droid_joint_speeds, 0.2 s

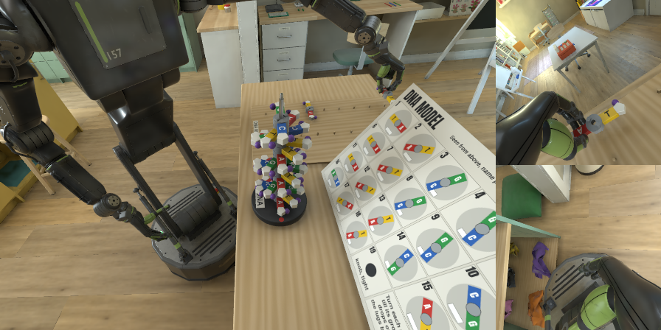R joints -34 18 -16 75 69 -20 39, 121 -143 546, 10 87 -48, 43 -47 -77, 96, tips 15 -12 123, 21 106 124, 4 106 125, -13 107 122, -28 104 102. L joints 85 72 -121 54 90 -25 39, 483 688 868, 7 -5 -100, -72 -70 -1, 11, tips 15 -34 124, 23 -60 125, 6 -60 125, -10 -40 60, -21 -39 54. Torso joints 461. Base. Camera 713 -194 1307, -54 45 -71, 69 71 -8

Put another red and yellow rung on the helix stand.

[0.00, 0.00, 0.00, -0.01, 0.00, 0.00, 0.00, 0.00, 0.000, 0.000, 0.000, 0.000, 0.000, 0.000, 0.000, 0.000, 0.000, 0.000, 0.000, 0.000, 0.000, 0.000, 0.000, 0.32, 0.35, 0.19, 0.67, -0.21, -0.18, -0.49, 1.00, 0.000, 0.000, 0.000, 0.000, 0.000, 0.000, 0.000, 0.000, 0.000, 0.000, -0.004, -0.007, 0.000, 0.000, -0.006, 0.002, 0.000, 0.000, 0.00]
